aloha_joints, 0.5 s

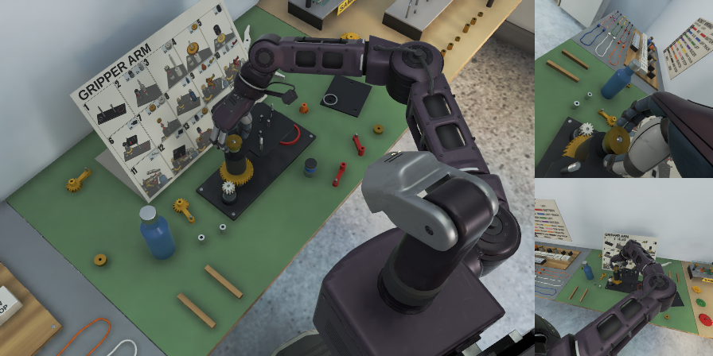R joints 94 26 -98 77 125 -61 -56, 522 2 173, -1 0 -100, -12 99 0, 37, tips 13 14 104, 20 64 105, 5 64 106, -8 34 55, -18 33 49. Torso joints 609. Base. Camera -52 250 1022, 46 -26 -85, -50 -87 0
[1.634, 0.461, -1.709, 1.353, 2.177, -1.064, -0.972, 0.46, 0.013, 0.014, 0.104, 0.020, 0.064, 0.105, 0.005, 0.064, 0.106, -0.008, 0.034, 0.055, -0.018, 0.033, 0.049, 0.609, 0.000, 0.000, 0.000]

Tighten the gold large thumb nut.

[1.617, 0.391, -1.689, 1.217, 2.250, -1.224, -1.226, 0.47, 0.013, 0.014, 0.105, 0.020, 0.064, 0.105, 0.005, 0.064, 0.106, -0.008, 0.034, 0.055, -0.018, 0.033, 0.049, 0.609, 0.000, 0.000, 0.000]
